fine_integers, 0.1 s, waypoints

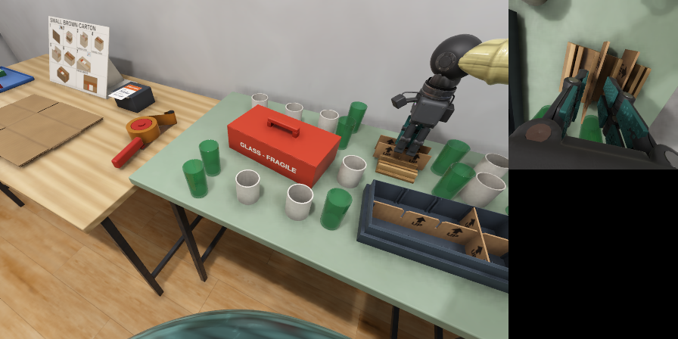R 743 -248 78, 0 0 -100, 98 -20 0, 26. Base. Camera 129 21 498, 69 19 -70, 26 -96 0
74320,-24760,7766,-24360,-19823,25,2610,0,0,0

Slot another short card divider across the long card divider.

74320,-24760,6166,-24408,-19790,-51,9,35,0,1
